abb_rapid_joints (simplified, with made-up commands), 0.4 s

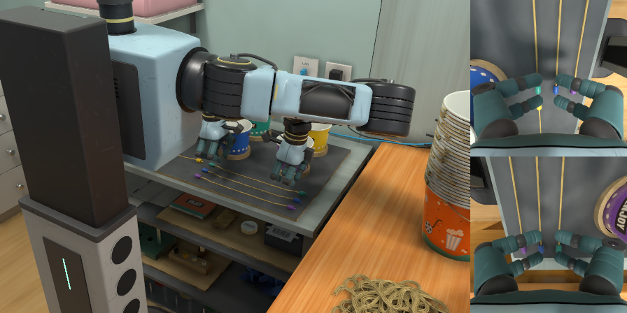R joints 80 68 -107 122 -105 66 -123, 370 -237 48, 0 9 -100, 100 0 0, 15, tips 19 -15 109, 19 16 109, -19 16 109, -19 -16 109. L joints 72 20 -98 103 -110 76 -94, 370 -17 49, 0 -8 -100, -100 0 0, 15, tips 19 16 109, 19 -16 109, -19 -16 109, -19 15 109. Torso joints 646. Base. Camera -577 -630 707, 75 44 -50, 51 -86 1
T_ROB_R: MoveAbsJ [79.8,67.6,-107.2,122.0,-105.5,65.6,-122.9], v10, fine, tool0;
T_ROB_R: g_MoveTo 14.8;
T_ROB_R: Set_thumb [18.6,-15.4,109.4];
T_ROB_R: Set_index [18.6,15.6,109.1];
T_ROB_R: Set_middle [-18.6,15.9,108.7];
T_ROB_R: Set_ring [-18.6,-15.8,108.8];
T_ROB_L: MoveAbsJ [71.8,19.5,-97.7,103.2,-109.7,76.0,-93.7], v10, fine, tool0;
T_ROB_L: g_MoveTo 15.0;
T_ROB_L: Set_thumb [18.6,15.7,109.4];
T_ROB_L: Set_index [18.6,-15.5,109.2];
T_ROB_L: Set_middle [-18.6,-15.8,109.0];
T_ROB_L: Set_ring [-18.6,15.5,109.1];
Set_torso [645.9];
Set_base [0.0,0.0,0.0];

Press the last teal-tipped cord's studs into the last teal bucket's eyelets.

T_ROB_R: MoveAbsJ [79.7,67.8,-107.3,121.9,-105.4,65.4,-123.2], v10, fine, tool0;
T_ROB_R: g_MoveTo 15.1;
T_ROB_R: Set_thumb [18.6,-15.5,109.4];
T_ROB_R: Set_index [18.6,15.8,109.3];
T_ROB_R: Set_middle [-18.6,16.3,109.2];
T_ROB_R: Set_ring [-18.6,-16.3,109.3];
T_ROB_L: MoveAbsJ [71.8,19.2,-97.7,102.9,-109.6,76.1,-93.6], v10, fine, tool0;
T_ROB_L: Set_index [18.6,-15.7,109.4];
T_ROB_L: Set_middle [-18.6,-16.6,109.2];
T_ROB_L: Set_ring [-18.6,15.2,109.5];
Set_base [0.0,0.4,0.0];
